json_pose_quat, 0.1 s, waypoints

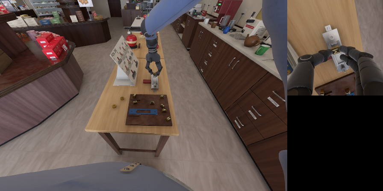R 816 133 902, 5 -12 -99, -17 -98 11, 21, tips 0 -20 176, 15 21 177, -15 26 178. Camera 133 22 1369, 65 19 -74, 28 -96 0
{"arm": {"position": [0.816, 0.133, 0.902], "rotation": [0.060, 0.994, -0.082, 0.030], "gripper": 0.021, "thumb": [0.000, -0.020, 0.176], "index": [0.015, 0.021, 0.177], "middle": [-0.015, 0.026, 0.178]}}

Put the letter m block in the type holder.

{"arm": {"rotation": [0.059, 0.994, -0.083, 0.032], "gripper": 0.008, "thumb": [0.000, -0.015, 0.174], "index": [0.015, 0.014, 0.174], "middle": [-0.015, 0.027, 0.178]}}
